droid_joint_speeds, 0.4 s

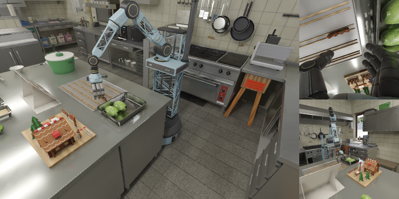R joints 14 42 -4 99 20 34 -102, 762 -165 102, 15 11 -98, 33 93 15, 92, tips 0 -59 176, 30 56 178, 0 57 178, -30 56 178. Torso joints 569. Base. Camera 1345 827 794, -66 -49 -57, -62 79 3

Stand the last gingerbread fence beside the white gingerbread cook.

[0.09, -0.16, 0.10, 0.34, -0.24, -0.31, -0.47, 0.39, 0.000, 0.000, 0.000, 0.000, 0.000, 0.000, 0.000, 0.000, 0.000, 0.000, 0.000, 0.000, 0.000, 0.000, 0.000, 0.000]
